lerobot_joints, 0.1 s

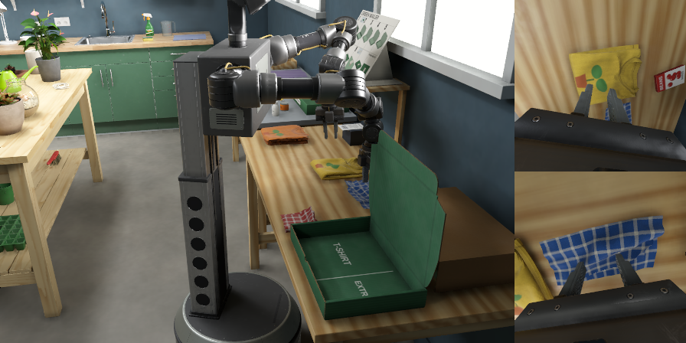R joints 91 -10 -125 72 -57 11 -29, 526 21 871, 0 0 -100, 41 -91 0, 55. L joints 105 32 -122 141 -68 -13 104, 369 244 971, 8 3 -100, 100 0 8, 28. Torso joints 799. Base. Camera 459 -1657 1658, -19 89 -41, 98 20 -2
{"right_j1.pos": 91.2, "right_j2.pos": -10.3, "right_j3.pos": -124.7, "right_j4.pos": 71.8, "right_j5.pos": -56.7, "right_j6.pos": 11.2, "right_j7.pos": -28.8, "right_grip.pos": 50, "left_j1.pos": 105.4, "left_j2.pos": 32.0, "left_j3.pos": -121.6, "left_j4.pos": 141.3, "left_j5.pos": -68.0, "left_j6.pos": -13.5, "left_j7.pos": 104.2, "left_grip.pos": 25, "t1.pos": 798.7, "forward.pos": 0.0, "left.pos": 0.0, "turn_left.pos": 0.0}

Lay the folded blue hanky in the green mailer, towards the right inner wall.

{"right_j1.pos": 88.1, "right_j2.pos": -10.7, "right_j3.pos": -123.2, "right_j4.pos": 67.7, "right_j5.pos": -58.4, "right_j6.pos": 10.2, "right_j7.pos": -32.2, "right_grip.pos": 50, "left_j1.pos": 105.4, "left_j2.pos": 32.0, "left_j3.pos": -121.6, "left_j4.pos": 141.3, "left_j5.pos": -68.0, "left_j6.pos": -13.4, "left_j7.pos": 104.3, "left_grip.pos": 25, "t1.pos": 797.7, "forward.pos": -0.2, "left.pos": 0.0, "turn_left.pos": 0.0}
